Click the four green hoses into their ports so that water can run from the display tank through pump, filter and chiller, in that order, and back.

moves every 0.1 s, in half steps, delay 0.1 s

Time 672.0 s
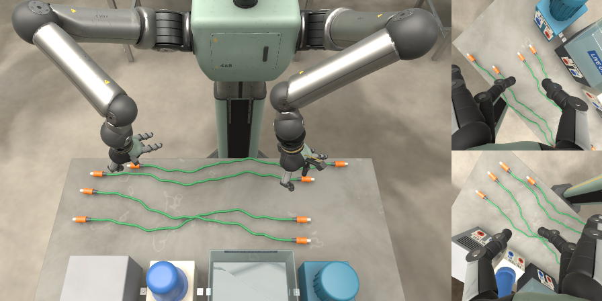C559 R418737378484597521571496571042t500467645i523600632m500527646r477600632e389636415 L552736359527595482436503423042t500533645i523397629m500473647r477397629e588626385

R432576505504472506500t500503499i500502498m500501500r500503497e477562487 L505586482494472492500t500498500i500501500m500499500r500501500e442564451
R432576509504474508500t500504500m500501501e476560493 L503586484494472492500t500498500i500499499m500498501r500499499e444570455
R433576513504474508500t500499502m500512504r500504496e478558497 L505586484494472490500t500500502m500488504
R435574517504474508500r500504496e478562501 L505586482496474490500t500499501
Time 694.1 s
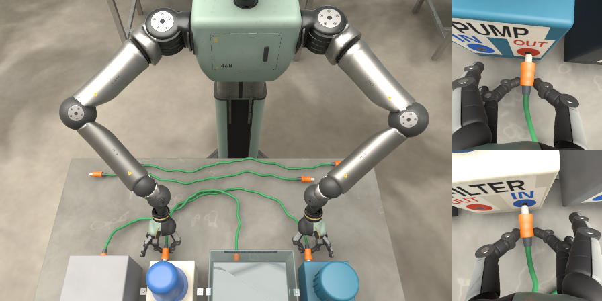C559 R441809329499586450400500503018t500482644i523577646m500517646r477577646e392697399 L570807325499586449400500501018t500519644i523423645m500484646r477423645e623693387

R501498486 L503498486
R501498482 L501498482
R499496476t500516494m500475489r500501499 L499496476500500500500m500525489
R499494470t500520491i500501499m500471485 L499496470t500481492m500529486
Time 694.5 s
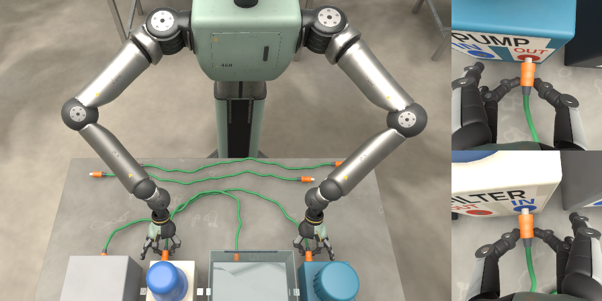C559 R441809327499587450400500503018t500482644i523577646m500517646r477577646e394697398 L570807323499586449400500501018t500519644i523423645m500484646r477423645e621693386

R500494464t500523489m500466481 L499498470t500477490m500533482
R500494464t500526487m500462478 L500494464t500475487m500537478
R500492456t500529484m500458473 L500494456t500472486m500541474
R498492450t500532481m500454467 L500496456t500469483m500545469
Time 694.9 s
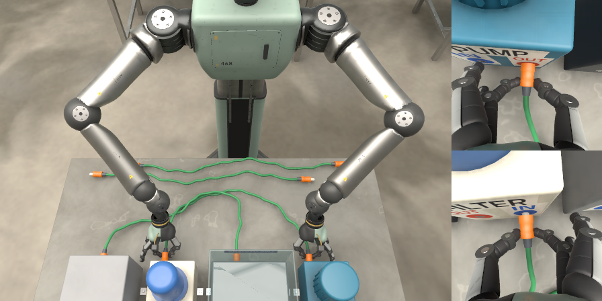C559 R441809325499587451400500502017t500483644i523578645m500517645r477577645e396697396 L570807321499587450400500502017t500518644i523423645m500484645r477423645e619693385

R498492450t500532481m500453467 L500496456t500468482m500547467
R500496460 L500496458m500547466
R499496474 L501496472
R499496488 L501496488
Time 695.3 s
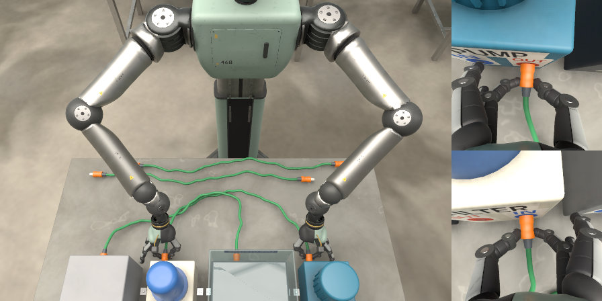C559 R441809324499587451400500502016t500483643i523578645m500517645r477577645e396697396 L570807321499587450400500502016t500518643i523423645m500484645r477423645e619693385

R498498500 L500498498
R500498508 L500498506
R500498508 L500498506
L500498506
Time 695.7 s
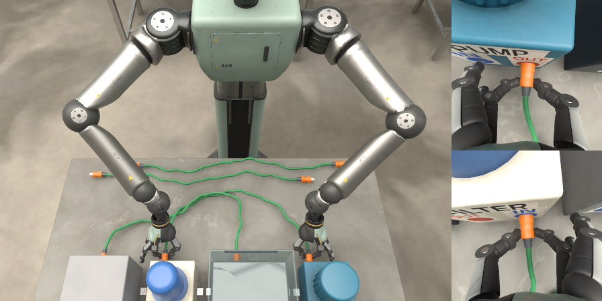C559 R441809324498586450400500503016t500483643i523578645m500517645r477577645e395697397 L570807321499586449400500501017t500518643i523423645m500484646r477423645e621693385

Rt500529484i500499501m500456471r500500501
Rt500525488i500498501m500462478r500498501 Lt500470484m500545469
Rt500517493i500497501m500473487r500497501 Lt500478490i500501500m500534482r500501500
Rt500506498i500499500m500490497r500499500 L500498504t500492498m500513496
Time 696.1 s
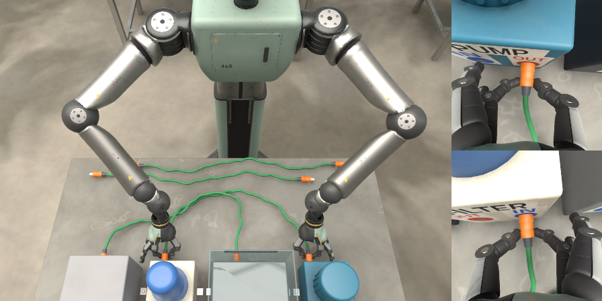C559 R441808324498586449400500503017t500483644i523576646m500517646r477576646e394697398 L570807321499586449400500501017t500518644i523423645m500484646r477423645e621693386

R500500504t500500499i500502499m500499500r500502499 Lt500500499i500499500m500501500r500499500
Rm500500499 L500498502t500500499i500499500m500500499r500499500
R500500502t500500499m500500499 Lt500500499m500500499
L498500500t500500499
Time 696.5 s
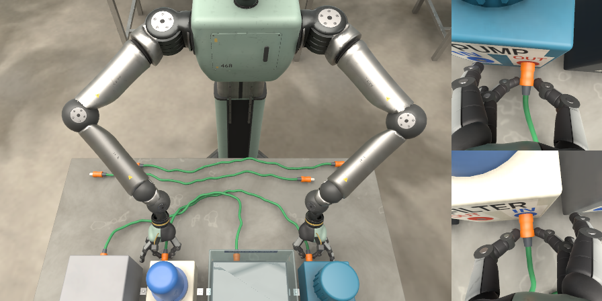C559 R441809324498586449400500503021t500481644i523578645m500519646r477577645e394697398 L570807321499586449400500501022t500520644i523422645m500481646r477422645e621693386

R500496502t500498500i500502499m500502500r500502499 L498496502t500502500m500499500
R500478510t500493501i500509495m500506501r500510495 L500478508t500507501i500492496m500494500r500492496
R499456518t500491501i500516491m500507501r500517491 L501458518t500508501i500485492m500493500r500486492
R495436530500504500500t500494501i500516490m500505500r500516490 L501440530500496500500t500505501i500484490m500494500r500485491
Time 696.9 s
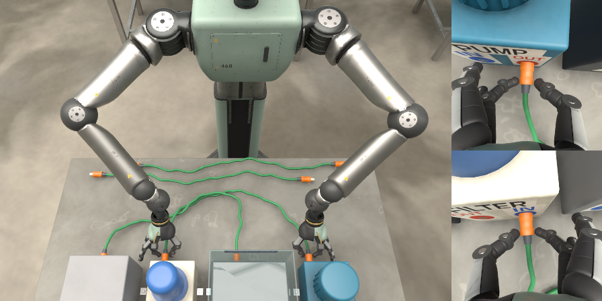C559 R441804326498586450400500503031t500476644i523586641m500524646r477586641e392695399 L570803323499586449400500501031t500525644i523415642m500476646r477416642e623691387

R488430542500510500500i500511493m500502500r500514490 L500434542500490500500t500503501i500486490m500497501r500487491
R474444553500520500500i500508494r500509493 L498444554500480498500i500489491r500488492
R459462562502528500500i500506496r500507495 L497460562502470498500i500493495r500491493
R449478564502534500500i500505496 L497476562502464498500i500496497m500501500r500494495
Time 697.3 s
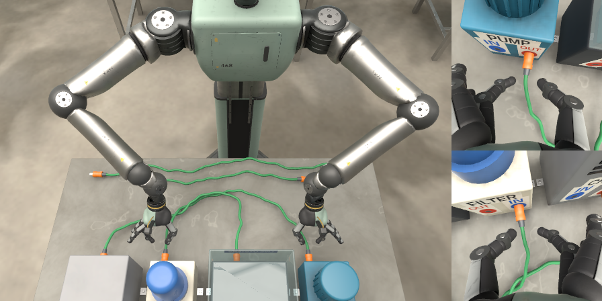C559 R437793335493586450401500514035t500473645i523597633m500526646r477600631e386690405 L570792332505586449400500490037t500527645i523402632m500473647r477402633e627686388

R447486564502538502500i500504497e483490521 L495486562502462498500i500497498e463512472
R447488566502538502500e487492517 L495492562502462498500e453512468
R447486566502538502500 L495492560502464498500e447512466
R447490566502538502500 L497492560502464498500e438500461
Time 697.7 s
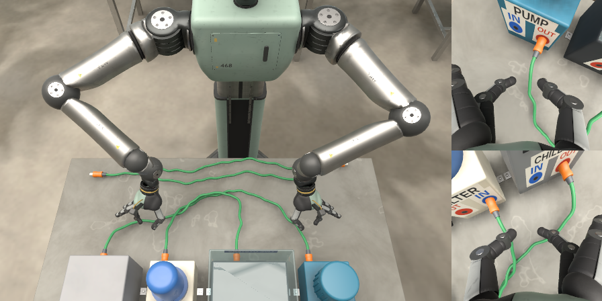C559 R424789351478587456410499543035t500473645i523603629m500526646r477602630e380687413 L569789347520587454408501461036t500528645i523397629m500474647r477398629e618689383

R449492566502538502500 L497494562502462498500e426484455
R449494566502538500500 L497496562502462498500e418476456
R447494566502538500500 L497498562502462498500e410470460
R447496564502538502500 L497498562502462498500e409464464
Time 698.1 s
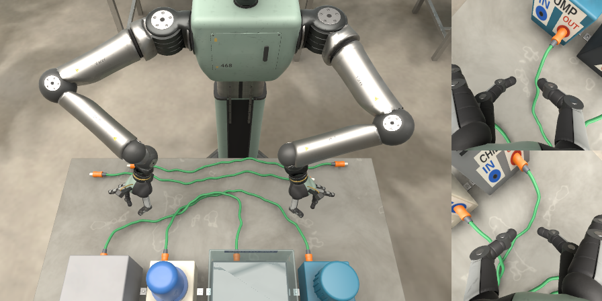C559 R412788365467587464425499567035t500473645i523603629m500526646r477602630e377687418 L568788360532587462422501438036t500528645i523397629m500474647r477398629e602684374

R447500566502538502500 L499500562502462496500e413470470
R449502564502538502500 L501502560502462496500e423478479
R449502566502538504500 L501504560500462498500e429482485
R449504566500538504500 L499506562500462498500e430486489
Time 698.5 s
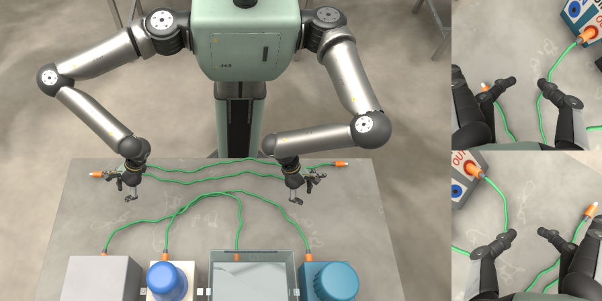C559 R400788379457587476447497585035t500473645i523603629m500526646r477602630e375687423 L568788373542587473442503418036t500528645i523397629m500474647r477398629e585678369

R449506564500538502500 L499508562502462496500e434486491
R447510564502538502500 L499510560502462496500e434486495
R447512564502538504500 L499512560500464496500e438490497
R447514566500538506500 L501514560500464496500e450498500
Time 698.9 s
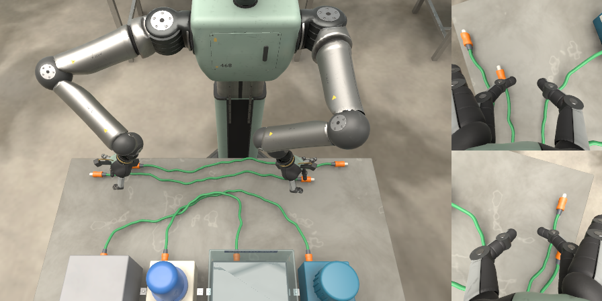C559 R388791393450586490473496596035t500473645i523603629m500526646r477602630e372686429 L568791386550585486467504406036t500528645i523397629m500474647r477398629e571676368

R447518564500536506500 L501518558500464496500e468520503
R449524560502534506500 L504526554500466494500
R451530556502530508500 L506532550500470492500
R462532538500522510500 L508532534500480492500
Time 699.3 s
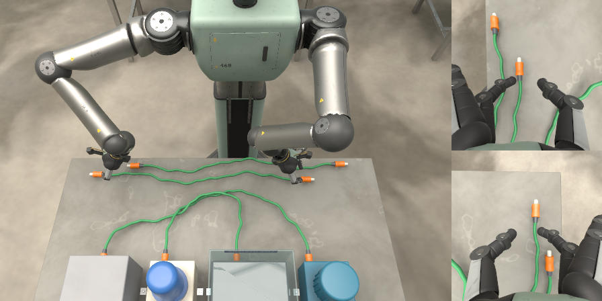C559 R377796406445583503499495600035t500473645i523603629m500526646r477602630e371687434 L568796398556583499492505400036t500528645i523397629m500474647r477398629e565683369

R475532525502514510500 L509532522500488492500
R489522512502506506500 L508524510500494494500
R496514504500502504500 L506516504500498496500
R500506502 L504508504500500498500
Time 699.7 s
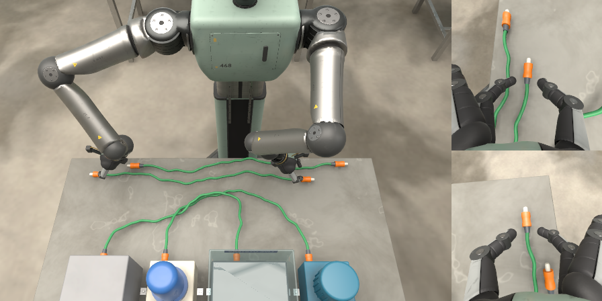C559 R372802410441580508506495600035t500473645i523603629m500526646r477602630e372690431 L569801400560580503498505400036t500528645i523397629m500474647r477398629e563690370

R502502502 L502504504
hold
hold
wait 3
R502498502 L504500500
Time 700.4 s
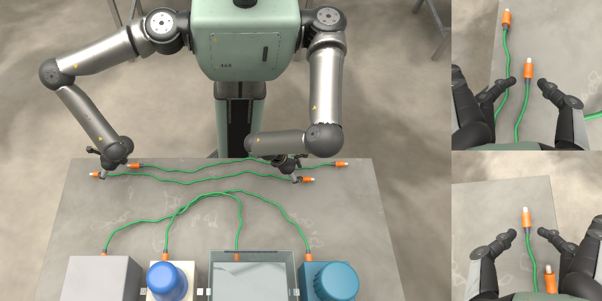C559 R372802410441580507506495600035t500473645i523603629m500526646r477602630e373690431 L569802401560580503498505400036t500528645i523397629m500474647r477398629e563690370

hold
R502498502500500502500
hold
hold
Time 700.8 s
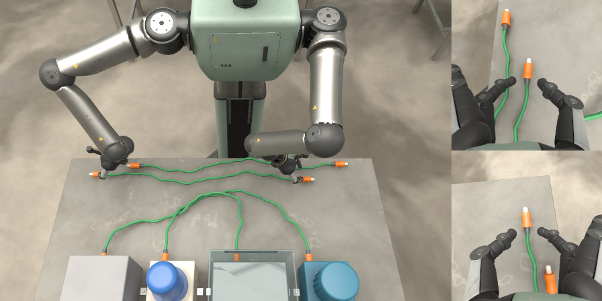C559 R372802410440580507506495600035t500473645i523603629m500526646r477602630e373691430 L570802401560580503498505400036t500528645i523397629m500474647r477398629e563690370

R490516504500498500500 L512518503
R478536507500496502500 L522538503500502500500
R474548507500496502500 L524550503
R480552505t500501500m500499500 L518554501t500498500m500503500
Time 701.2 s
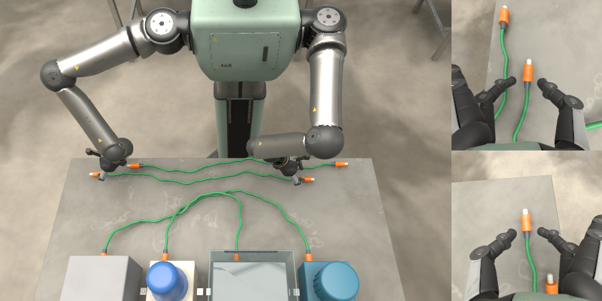C559 R369808410439579507504495600035t500473645i523603629m500526646r477602630e373692431 L572808401560580503497505400036t500528645i523397629m500474647r477398629e564693370

R490546504500498500500t500504500m500495500 L510548502t500495500m500506500
R498536502t500508500m500492500 L504536502t500491500m500509500
R502518502t500510500m500490500 L502520502t500489500m500506500
Rt500502500m500497499 Lt500495500m500506500
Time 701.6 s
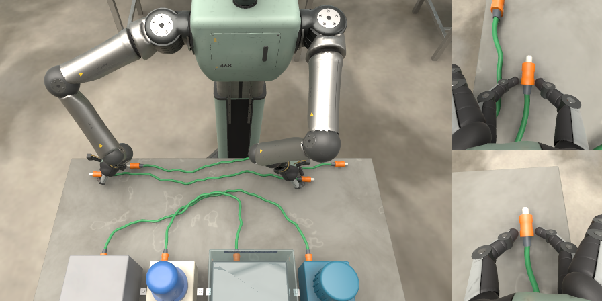C559 R366817411439579506503494600026t500478645i523603629m500521646r477602630e375696429 L574817401560580503497506400024t500522645i523397629m500480647r477398629e564701373

R502498502t500505498i500498502m500491497r500498501 Lt500499500m500502499
R502494502t500509497i500495505m500484494r500495504e500494494 L502494504t500496498i500501501m500510496r500501502
R506470502498500498500t500512495i500492506m500482493r500494505 L498472502500500502500t500491496i500504504m500517493r500505504
R510448500498500496500t500512496i500493506m500484494r500494505 L494450500500500506500i500507506m500514495r500506505
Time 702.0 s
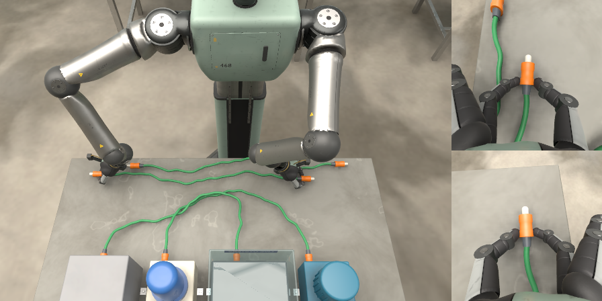C559 R367817411440579506503495600019t500480644i523599632m500517646r477599632e375696428 L574816401560580502497505400020t500520645i523398630m500483646r477398629e564701373

R508444502500500496500i500494505m500484494r500494505 L494446502500500506500t500495498i500507506m500508497r500509507
R508454502500500496500t500512496i500493505r500493505 L498456504500500504500i500506505r500505504
R506472502i500495504r500493504 L500474502i500506505
hold
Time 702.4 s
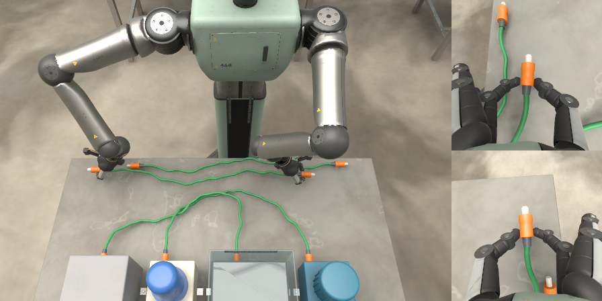C559 R368806411442581505503495600018t500481644i523591639m500517646r477591638e371690434 L573806401557582502496505400020t500520645i523405636m500483646r477410639e567693370

Ri500497502m500483493r500494504
Rr500493504
Li500502501r500501500 B500501500
B501510499
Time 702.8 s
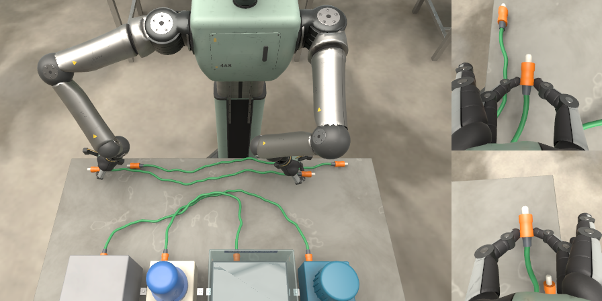C559 R368806410442581506503495600018t500481644i523588641m500517646r477583643e371689434 L573806401557582502497505400020t500520645i523409639m500483646r477409639e567692370

Rr500497501 Li500502501r500501500 B503523498
Li500504502r500505503 B504532498
Rr500497501 Lr500506504 B504531498
Li500504502r500506503 B503519499
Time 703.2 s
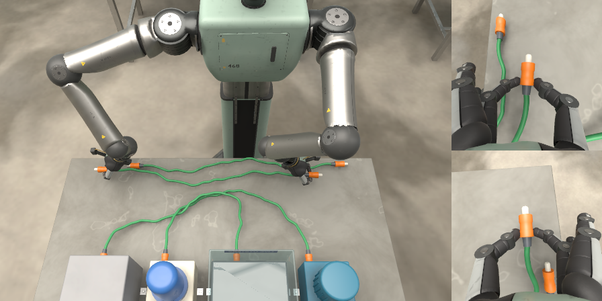C559 R380806410442581506503495600018t500481644i523588641m500517646r477579645e383689433 L584806399557582502496505400020t500520645i523414641m500483646r477414641e579692368

Li500504502
hold
Li500504502r500502501
hold
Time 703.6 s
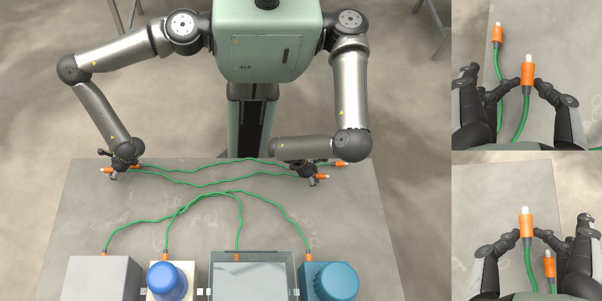C559 R380807410442581506503495600018t500481644i523588641m500517646r477578645e384689434 L584806398558582502496505400020t500520645i523418643m500483646r477418643e579692368

R510494500500500500500
hold
hold
hold
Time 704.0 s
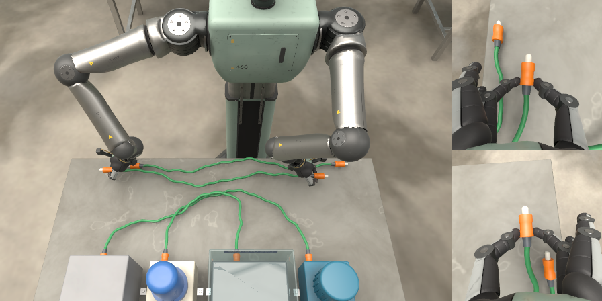C559 R382806409442581506503495600018t500481644i523588641m500517646r477578645e384689433 L586806398557582502496505400020t500520645i523419644m500483646r477419644e580692368

hold
R498500502
hold
R506496500 L506500502
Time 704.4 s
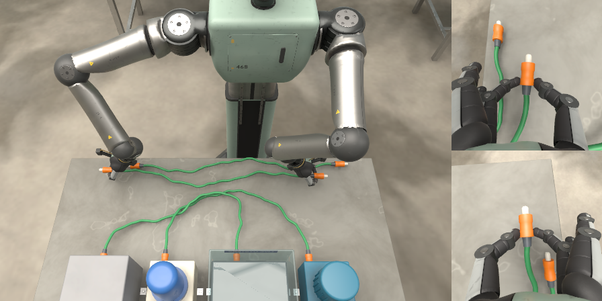C559 R380806410443582506503495600018t500481644i523588641m500517646r477578645e384689433 L584806398557582502496505400020t500520645i523419644m500483646r477419644e579692368

Rt500512496m500482493 Lt500494498
R508482500500498496500t500522490i500501499m500468483r500503499 L504488500500500502500t500489496i500498499m500516494r500498499
R512462499500496490500t500533481m500454468 L502470498500502504500t500483493i500499499m500524489r500499499
R532450491501490486500i500499500m500454467r500501500 L502452490500508506500i500501500m500525489r500501500
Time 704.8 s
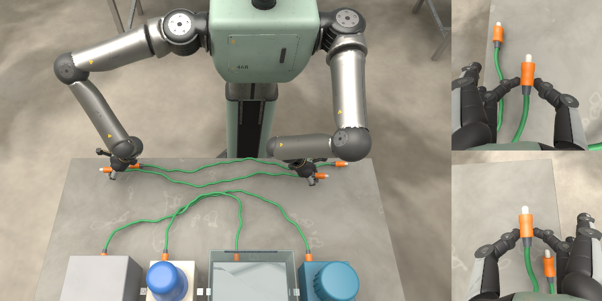C559 R382803409445584506502494600017t500482644i523588641m500516646r477580644e383687437 L585803398556583502495505400018t500519644i523419643m500483646r477418643e581689367

R563450483501482486500t500533481i500497502m500453467r500498501 L507440478500514508500i500502501r500503501
R587458476503474488500i500495503 L510440464500520508500i500503501
R599468468502470492500 L510446454500526508500i500502501r500502501
R602476466504470494500 L510460452500530506500
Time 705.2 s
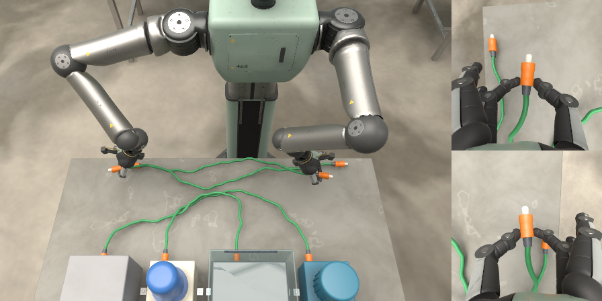C559 R399794404453588498484494598017t500482643i523584643m500517645r477579645e383686435 L586791390551586493480504402018t500519644i523421644m500483646r477421644e588675366

R601480468504470494500e532510409 L508474454498530504500
R601482470504468494500e543496394 L506484458498530502500
R599480468504468496500e555484380 L506490462498532502500
R601480468504470496500e569478377 L506494464500532502500t500481492m500528486
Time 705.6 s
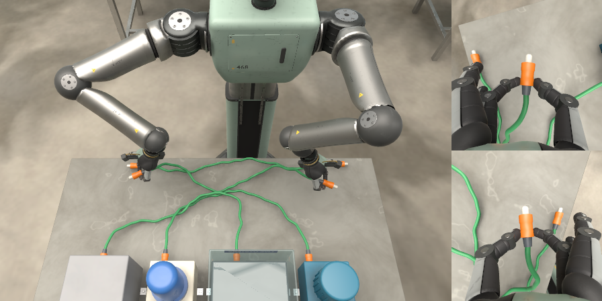C559 R421790396458590490461492592017t500482643i523583643m500517645r477579645e392686412 L587787380546587481458503409018t500519644i523422645m500483646r477422645e591669366

R602482466504470496500e583474382 L506498464500530502500t500478490m500533483
R602486464504470498500e597470384 L506500464498530502500t500475487m500538478
R602490462504468498500e613462391 L505502466498532502500t500477489i500502501m500534481r500502501
R602492462504468500500e625460399 L505502466498532500500t500483493i500504502m500526488r500503502e542506504
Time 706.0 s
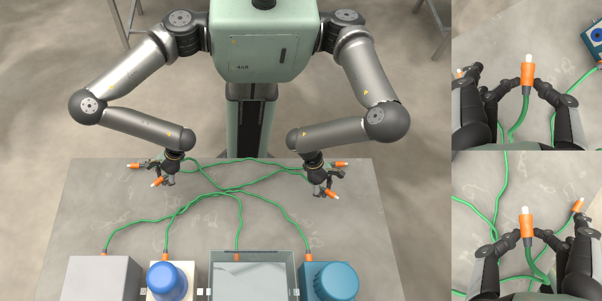C559 R442788387463591483440491580016t500482643i523583643m500517645r477579645e413679387 L588787372540587471438502422017t500518644i523422645m500483646r477422645e595666367

R600492460502470502500e619468423 L503502466498530500500t500482493i500502501m500528487r500502501e560514509
R602494456502470500500e619470439 L503504466498530502500t500479490m500533482e566516509
R598502458502470500500e610482455 L503510470500530502500t500475488i500499499m500538478r500499499e573518515
R596502456500470502500e596494466 L501506468500530502500t500472485m500542473e575518519
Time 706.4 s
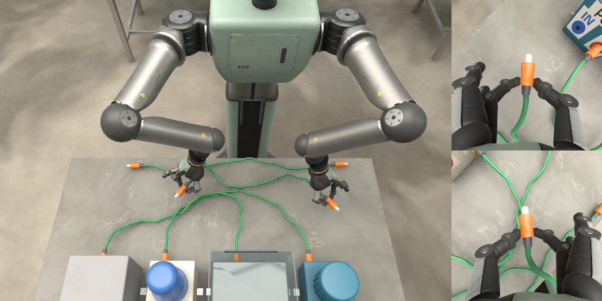C559 R464787377466591476424488564016t500483643i523583643m500517645r477579645e439673373 L588788364532587462422501438017t500518644i523424646m500483646r477424646e608670369

R594504454498470502500 L503506468498532500500t500469482m500546468e577520523
R592506454498470502500 L501506466498532500500t500467480i500499500m500548465e577518531
R592510452496470504500 L501508466498532500500t500468481e579518535
R592512452496470504500 L501508466498532502500e580514542
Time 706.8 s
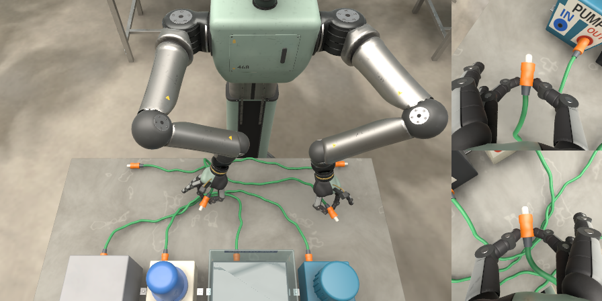C559 R484789366470590468412487545016t500482643i523583643m500517645r477579645e458675368 L589790356522587455409501458016t500517643i523423645m500483646r477423645e624674375

R592512450494470502500 L503508466500532502500e576512543
R590512450494470502500 L502510464500532500500e568516543
R588512450494470504500 L500512462498532500500e558518543
R588514448494470504500e558522505 L500514462498532502500e550516542
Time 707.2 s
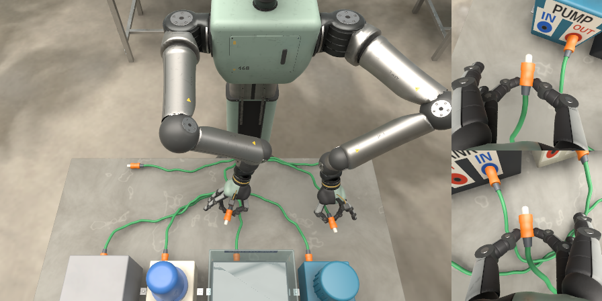C559 R505792354476588458404485525016t500482643i523583643m500517645r477579645e473677368 L590793347511586451402501480016t500517643i523423645m500483646r477423645e638677384

R584518450494470504500e550530506 L500520462498532502500e540522538
R576524447494472508500e560532511 L498530456496528502500e527534529
R568534447491476514500e563552517 L498542456496522502500e513548521
R548546452491482520500e557580525 L498546462496514500500e503552512
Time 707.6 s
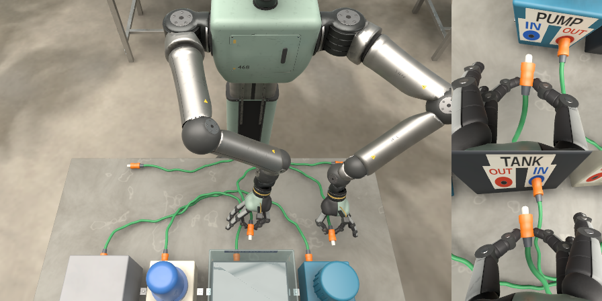C559 R520796344479585451402480507016t500482643i523583643m500517645r477579645e482682370 L590798339501586448400500498016t500517643i523423645m500483646r477423645e644681389

R522556461491490526500e553594532 L495544468496506500500e496550506
R505550468493496524500e543584534 L493532474e490538500
R497534472493498516500e527562529 L495516480e490518492
R493518478496498510500e511536517 L497504488t500469483
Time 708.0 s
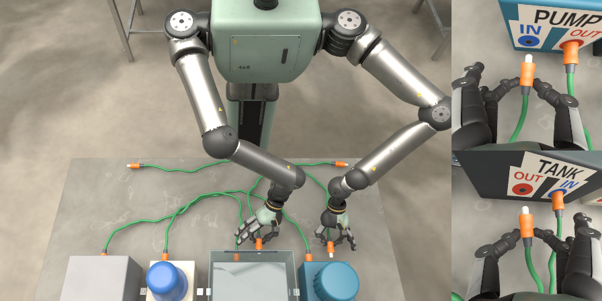C559 R525808334468577445407463502016t500482643i523583643m500517645r477579645e494702377 L590807331499585447400500502016t500517643i523423645m500483646r477423645e643692390

R495508486e500522508 L496500494t500474487i500502501m500542474r500502501
R496500492e496514504 L498498496t500479491i500505502m500535481r500505502
R498500496e498514504 L498498498t500485494m500527487
Re498508502 L498498500t500486495i500501500m500525488r500501501
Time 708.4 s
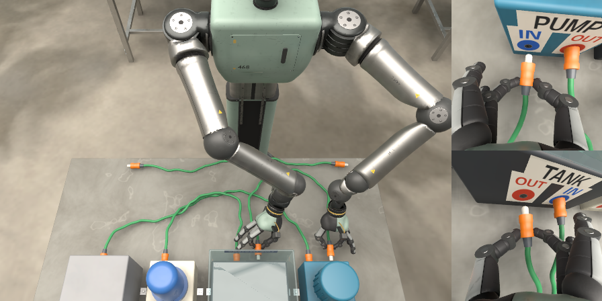C559 R525809331467576444408461502016t500482643i523583643m500517645r477579645e494706378 L590807329499585447400500502017t500518644i523426647m500483646r477426646e642692390

Li500498499r500498500
hold
Li500497499r500498499
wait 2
R496498502
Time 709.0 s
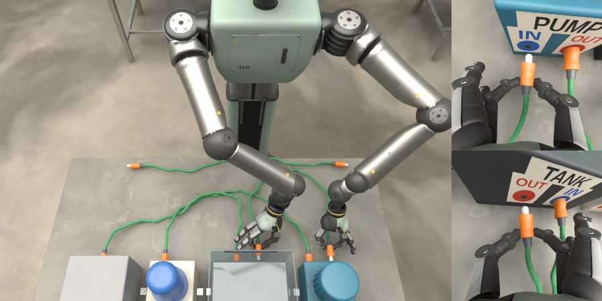C559 R525809331467576444408461502016t500482643i523583643m500517645r477579645e493706378 L590807329499585447400500502018t500519644i523423646m500483646r477424646e642692390

R494498502 L496496504
hold
hold
hold
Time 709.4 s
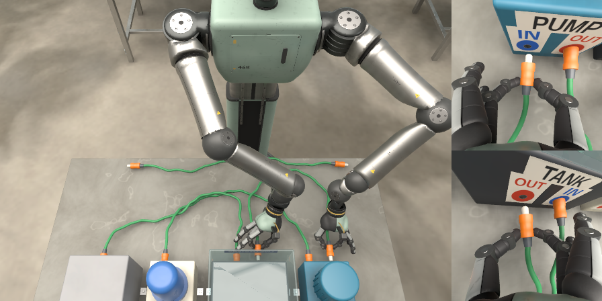C559 R525809331467576444408461502016t500482643i523583643m500517645r477579645e493706378 L590807329499585447400500502018t500519644i523423646m500483646r477423646e642692390

R500494494498502500500 L500498494500498500500
R503492486e506508504 L501498488502498500500m500524489r500499500
R503494484e500510504 L499498486502498500500
R499498488e498510504 L499496488t500486495m500523490
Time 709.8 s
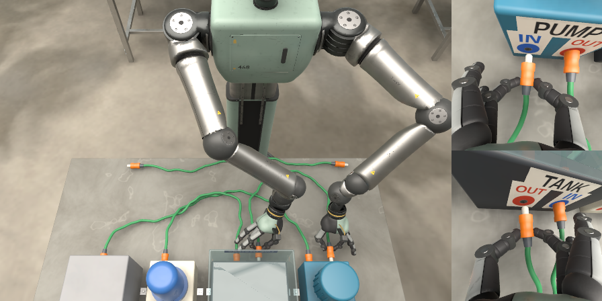C559 R525808328466575444408461503016t500482643i523583643m500517645r477579645e493707378 L590807327500585447400500501018t500519644i523423646m500483646r477422645e641692389

R498498490e502504502 L498498490m500522490
R497496488e504504502 L498498490
R499496486e502504502 L499496486
R497498484e500506502 L499496482m500522491
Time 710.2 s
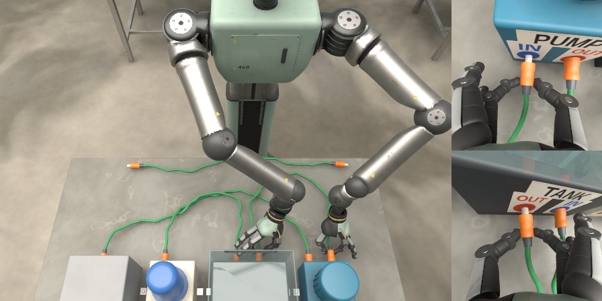C559 R526808325466576444408461503016t500483643i523583643m500517645r477579645e493707379 L590807324500585448400500501018t500519644i523423646m500483646r477422645e640692388

R493498478e498508502 L497496478t500485494m500524489
R491498472e498506502 L497494470t500482492m500528486
R489500471e500502500 L495496468t500479490m500532483
R489498468e504500500 L496494464t500476489m500536480
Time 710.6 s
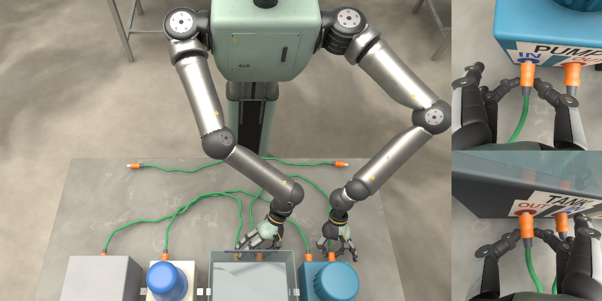C559 R525808324467576444408461502016t500483643i523583643m500517645r477579645e492708379 L590807322500586448400500501018t500518644i523423646m500483646r477422645e639692387

R488498459e504498500 L498494458t500473487m500541475
R486498453496502500500e506500502 L498492452t500470483m500545469
R486500461 L498494458
L498494462
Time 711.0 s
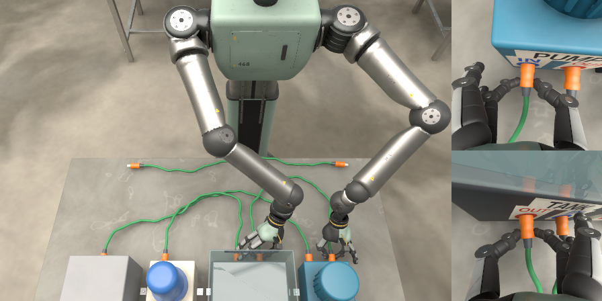C559 R525808322467576445408461502016t500483643i523583643m500517645r477579645e493709379 L590807321500586449400500501017t500518643i523423646m500484646r477422645e637692385

R487498475 L497494474t500469483m500546468
R490498490 L498494490t500469482m500547467
R492498500 L498494502
R496496506 L498496510
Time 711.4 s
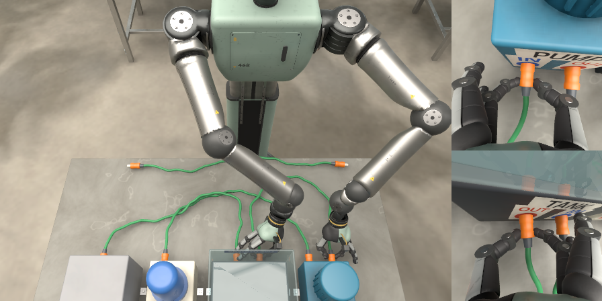C559 R526808322466576444408461503016t500483643i523583643m500517645r477579645e492709379 L590807321500586448400500501017t500518643i523423646m500484646r477422645e638692386

R494496506
L496494508
Lt500472485m500543471r500501500
Lt500469483m500547467
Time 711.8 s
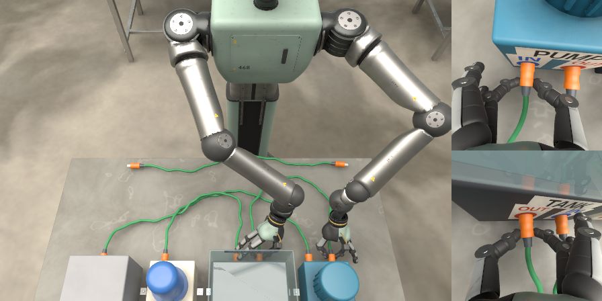C559 R525808322466575444408461503016t500483643i523583643m500517646r477579645e492708379 L590807321500585448400500500017t500518643i523423646m500483646r477423646e639692387

Rt500525487m500462477r500499500 L496496506t500476488m500538478
R496498504t500509497m500485495 Lt500491497m500515495r500499500
R496498502t500499500m500500501r500501500 L496496506t500501500m500500501
Rr500501500 Lm500500499
